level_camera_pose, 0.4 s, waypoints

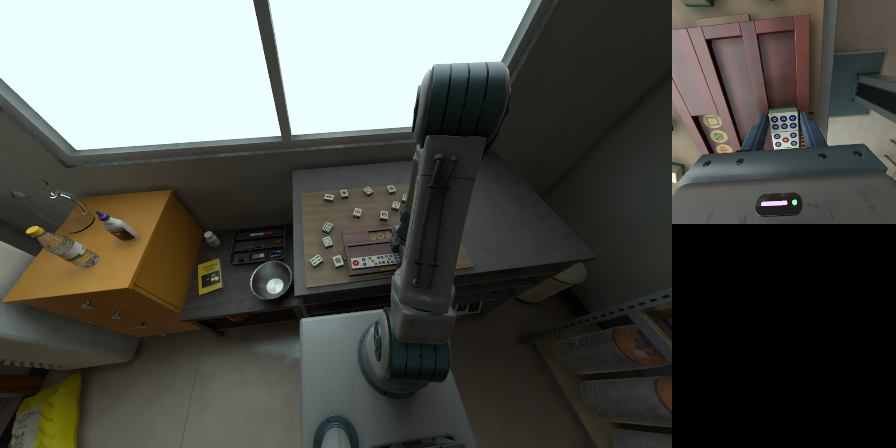R 219 697 386, -1 100 0, 13 0 -99, 46. Base. Camera 734, 0 79 61, 100 0 0
R555674346499600500513500401046 B500500500

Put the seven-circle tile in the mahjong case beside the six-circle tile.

R555671346500600500513500401046
